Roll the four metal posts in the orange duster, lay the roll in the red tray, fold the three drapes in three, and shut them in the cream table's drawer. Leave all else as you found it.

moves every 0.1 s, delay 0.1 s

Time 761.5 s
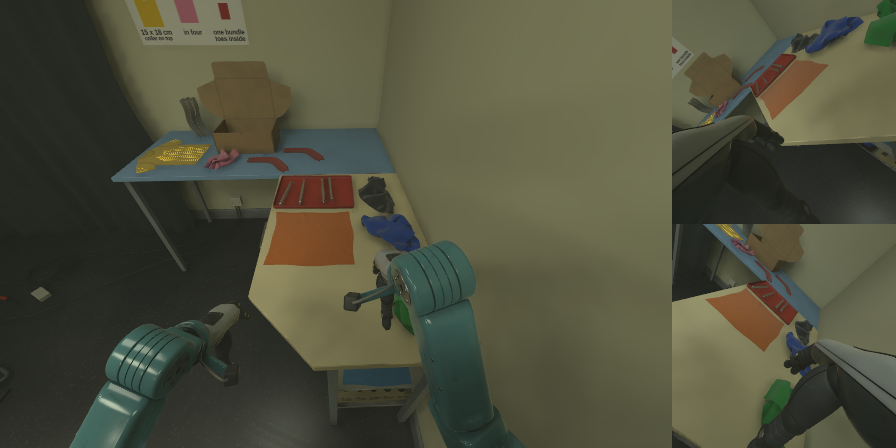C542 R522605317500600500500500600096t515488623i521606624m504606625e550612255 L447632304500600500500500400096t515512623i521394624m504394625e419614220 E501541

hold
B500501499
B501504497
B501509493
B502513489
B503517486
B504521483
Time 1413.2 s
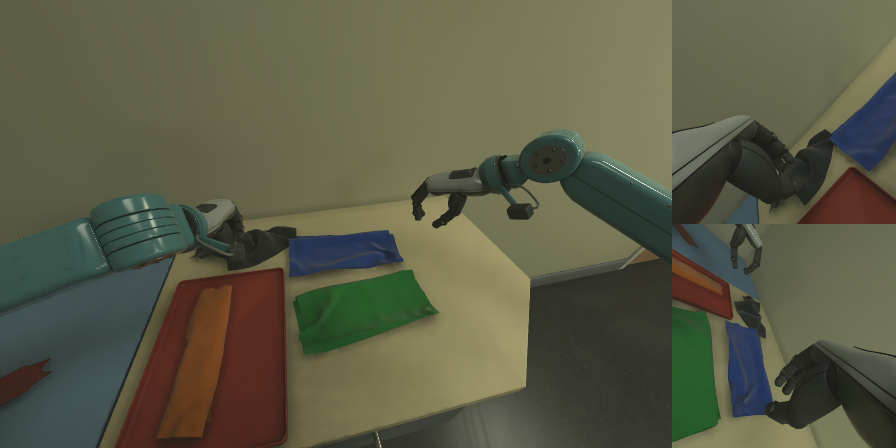C539 R549580353490598516420482557022t515528625i521566625m504565625e619557281 L449583336498596526507526404018t515470624i521436625m504436625e387556266 E491539

R501499498
hold
R500500500
R500501501 L500501501
R500506501499500500500e498510502 L500506501499500500500e504520502
R500515501e497524504 L500515501e508543504
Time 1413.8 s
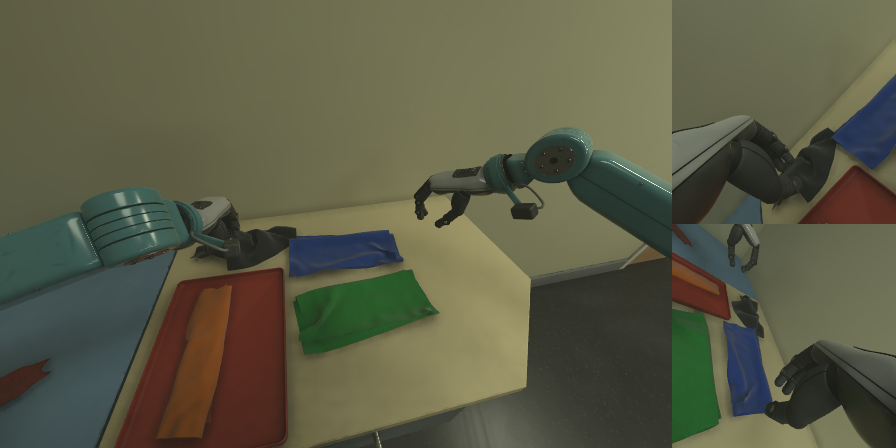C539 R549580353490598516420482557022t515528625i521566625m504565625e619558281 L448582336498596526507526404018t515470624i521436625m504436625e387558266 E491539

R500524502e497534505 L500525501e510557504
R500527501e498536504 L500527501e511558504
R500525500e498534504 L500525500e512555504
R500521499e499531504 L500521500e513550505
R500513499e499527505 L500514499e514545508
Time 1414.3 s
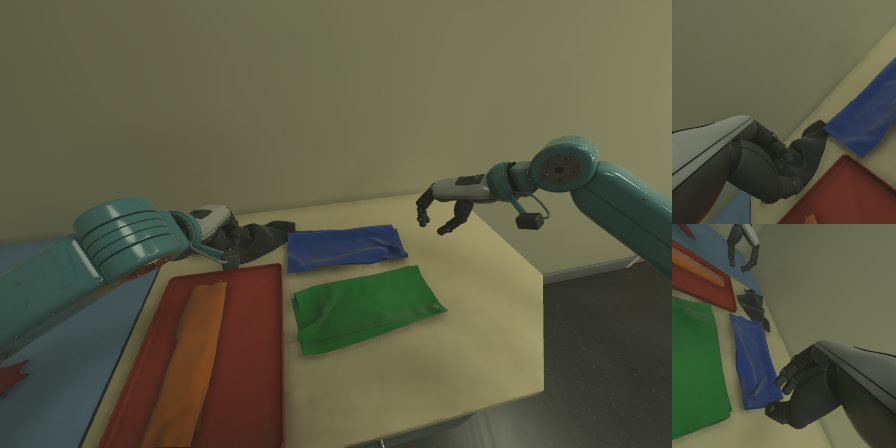C539 R550582348490598516420483558022t515528625i521566625m504565625e619565277 L449584332499597525507525404018t515470624i521436625m504436625e394577263 E491539

Re498517504 L500505499e514532506
R500499499 Le510515502
R500498499501500500500
hold
hold
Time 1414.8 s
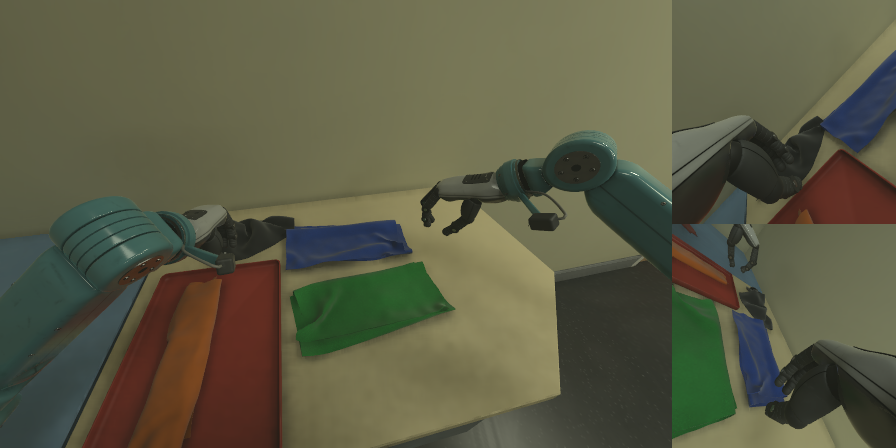C539 R551579345490598516420482557022t515528625i521566625m504565625e619565276 L449582329498597526507526404018t515470624i521436625m504436625e398581263 E491539

L498501501501502500500t500503500i500497500m500497500
L495500501502505500500t500506500i500494500m500494500
L492501503503508500500
L489503505503511500500
L488503505504513500500
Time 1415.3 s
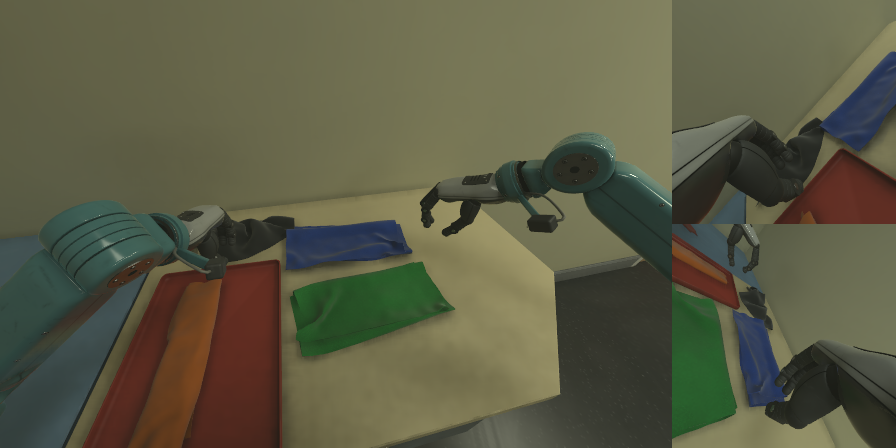C539 R551579345490598516420482557022t515528625i521566625m504565625e619565276 L447582330501596529499529404029t515475624i521431625m504431625e393581257 E491539

L487503505504513500500
L487502505504513499500
L487502505504513499500
L487503505504513499500
L487502506504513498500
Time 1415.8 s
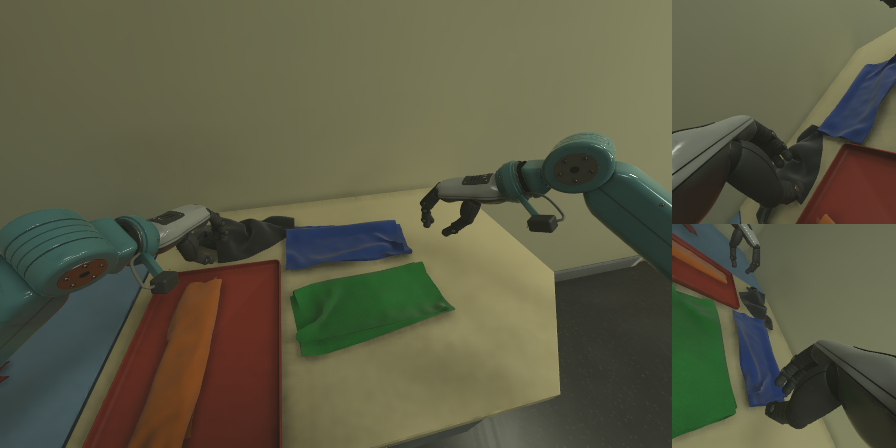C539 R551579345490598516420482557022t515528625i521566625m504565625e619565276 L441583333509594534476535410030t515476624i521430625m504431625e384579247 E491539

L487502505504513498500
L487502505504513498500
L487503506504513498500
L487504507504513498500
L488506508503513498500
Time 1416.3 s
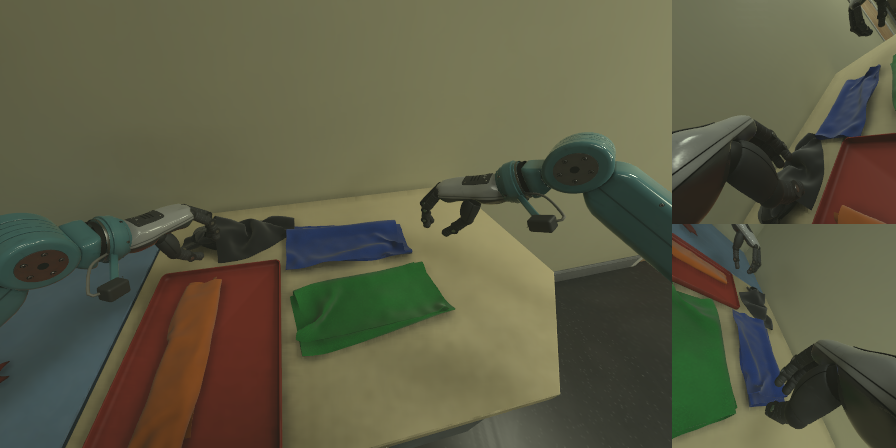C539 R551579345490598516420482557022t515528625i521566625m504565625e619565276 L434584336520590537456543421030t515476624i521430625m504430625e379575240 E491539

L489509509503512498500
L490510510503512498500
L489510510503513498500
L489510511503513497500
L490510511503513497500
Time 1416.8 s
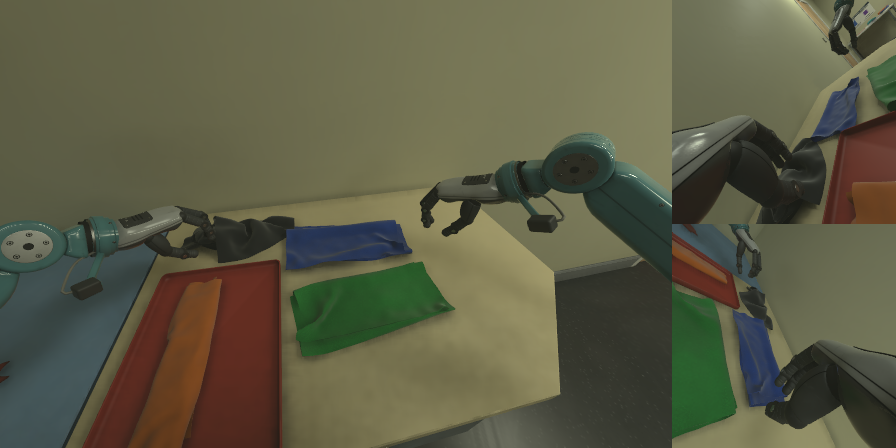C539 R551579345490598516420482557022t515528625i521566625m504565625e619565276 L428589342534587536440550437030t515476624i521430625m504430625e381577243 E491539

L491510511503513498500
L490509511503513498500
L490510511502513497500
L491510510502513497500
L493508508502510498500
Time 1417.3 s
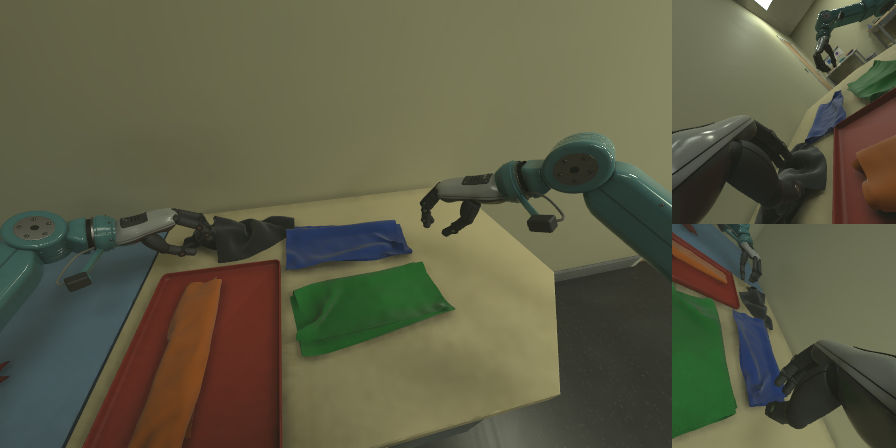C539 R551579345490598516420482558022t515528625i521566625m504565625e619565276 L423595347547583530430556455030t515476624i521430625m504430625e390579255 E491539

L495505505501506499500
hold
L499501501
L500500501500500500500
L500500500
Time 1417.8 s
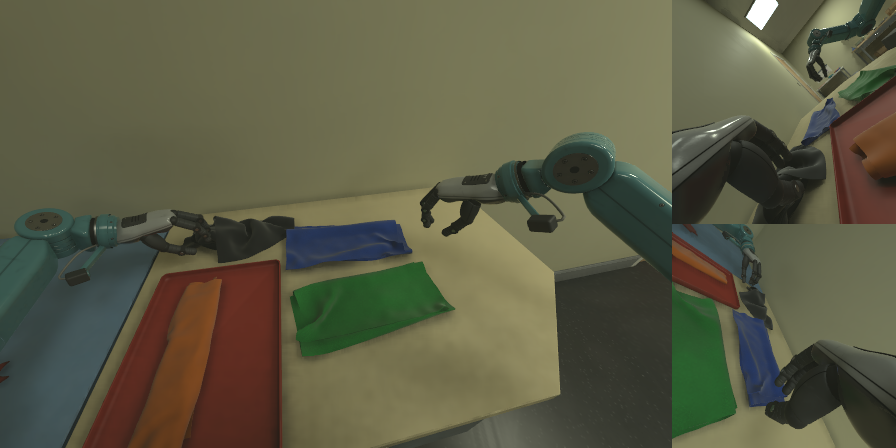C539 R551579345490598516420482557022t515528625i521566625m504565625e619565276 L422596348550582528429557460030t515476624i521430625m504430625e392577259 E491539

hold
L500501500t500503500i500498500m500498500
L502502502t500506500i500495500m500495500
L504504504500501500500t500505500m500495500
L505505506
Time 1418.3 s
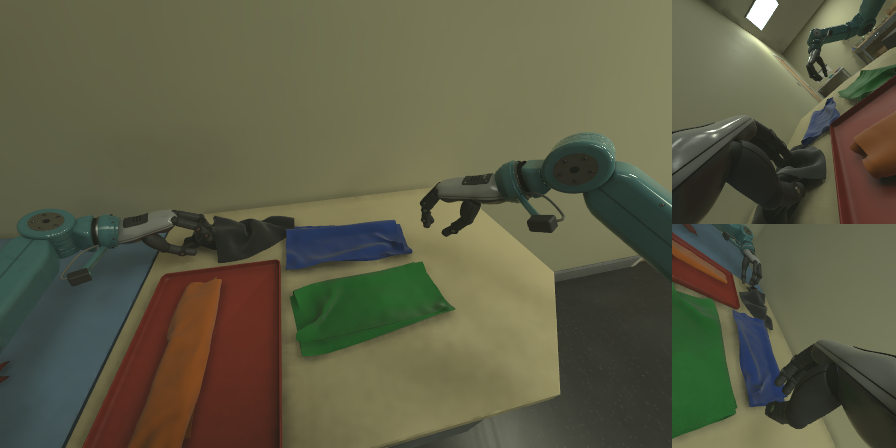C539 R551579345490598516420482557022t515528625i521566625m504565625e619565276 L423597349550582528428558461039t515480624i521426625m504426625e393577260 E491539

L505506506500501501500
L506507506500501501500
L506506507500502500500
L505506507
L506506506500501500500
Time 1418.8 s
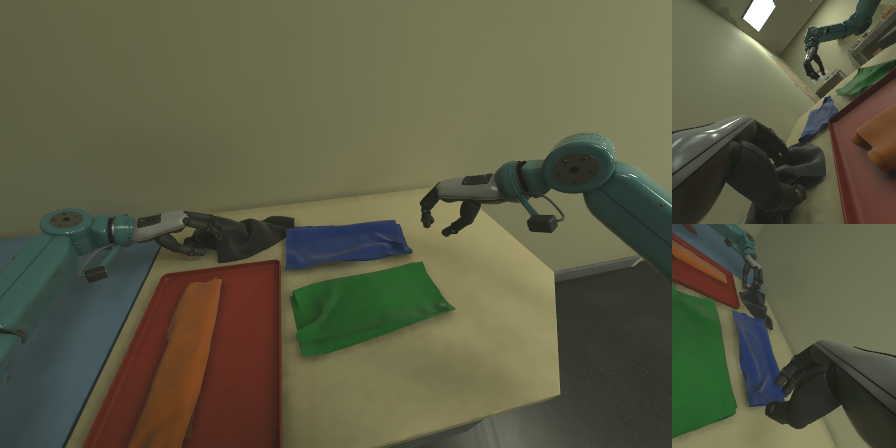C539 R551579345490598516420482557022t515528625i521566625m504565625e619565276 L426600352551582527427557462040t515481624i521426625m504425625e397576265 E491539

L506505505500501500500
L506503505500502500500
L506502504
L507501504500502500500
L506501503
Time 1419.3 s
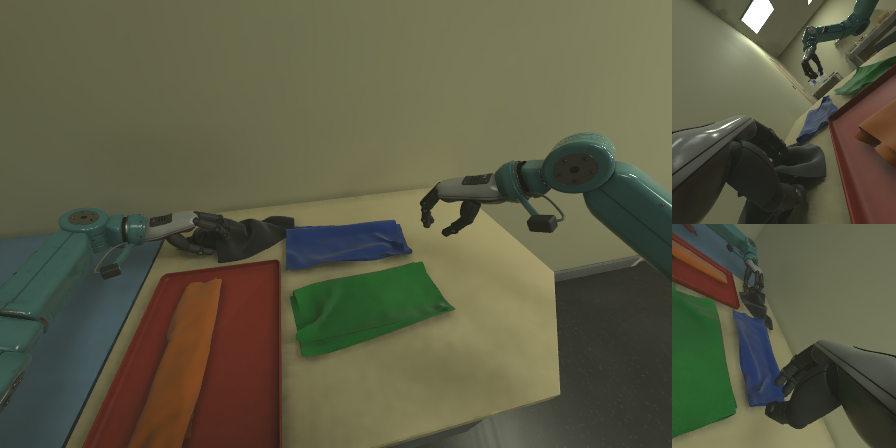C539 R551579345490598516420482557022t515528625i521566625m504565625e619565276 L429602355552582525426558464040t515481624i521426625m504425625e401574269 E491539

L506501503500502500500
L505501502
L505500501500501501500
L505500501
L505500501500501500500
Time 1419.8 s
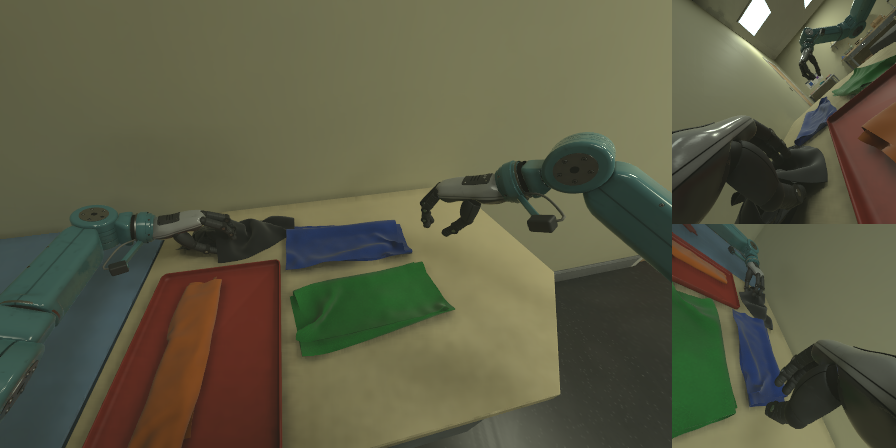C539 R551579345490598516420482557022t515528625i521566625m504565625e619565276 L432602356552582524425557466040t515481624i521426625m504425625e403574271 E491539

L505500501
L506500501500501500500
L505500500500501500500
L504500500500501500500
hold
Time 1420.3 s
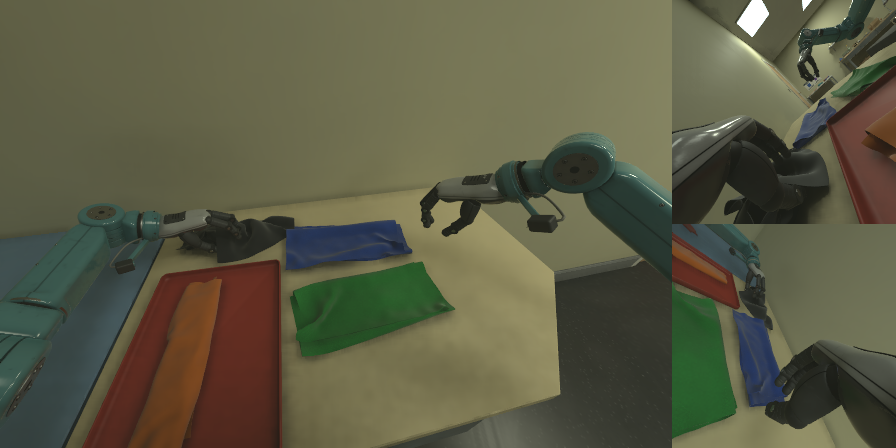C539 R551579345490598516420482557022t515528625i521566625m504565625e619565276 L435602356552582523425557467040t515481624i521426625m504425625e405573272 E491539

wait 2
L500499499500501500500
L500498498
L501498497500501500500
L500498496500501499500
L500498496500502499500
